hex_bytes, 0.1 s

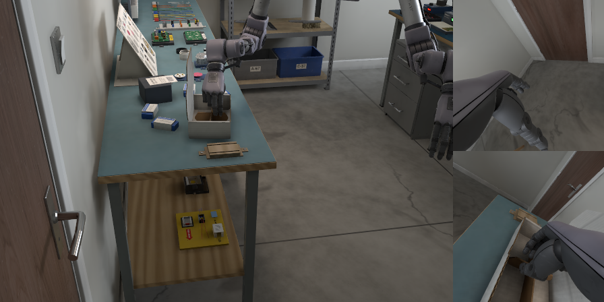R -24 716 1514, 3 100 -5, -11 -5 -99, 18, tips 15 30 124, 22 63 126, 5 63 125, -11 40 66, -27 38 59. L 583 625 1108, 0 100 0, 36 0 93, 96, tips 15 12 123, 26 -105 124, 5 -106 125, -16 -106 122, -40 -102 103. Base. Camera 771, 0 51 86, 100 0 0

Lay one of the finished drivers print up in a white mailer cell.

7FA817731800800800CF4800800800800800800800800800800800800800800800800800800800800800000800800800800800800800800800800800800800800800800800800
